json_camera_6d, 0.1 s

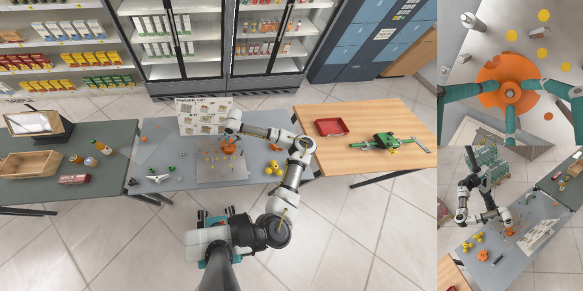R 75 -16 1058, -3 49 87, -100 4 -6, 38, tips 0 -25 199, 22 12 200, -22 13 200. Base. Camera 1015, 0 -48 -88
{"arm": {"position": [0.075, -0.016, 1.058], "rotation": [0.064, 0.872, -0.484, -0.997, 0.040, -0.061], "gripper": 0.038, "thumb": [0.000, -0.025, 0.199], "index": [0.022, 0.012, 0.200], "middle": [-0.022, 0.013, 0.200]}, "base": [0.000, 0.000, 0.000]}

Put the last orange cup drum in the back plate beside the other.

{"arm": {"position": [0.096, -0.029, 1.040], "rotation": [0.108, 0.869, -0.484, -0.994, 0.077, -0.083], "gripper": 0.056, "thumb": [0.000, -0.035, 0.200], "index": [0.030, 0.017, 0.200], "middle": [-0.030, 0.017, 0.200]}, "base": [0.000, 0.000, 0.000]}
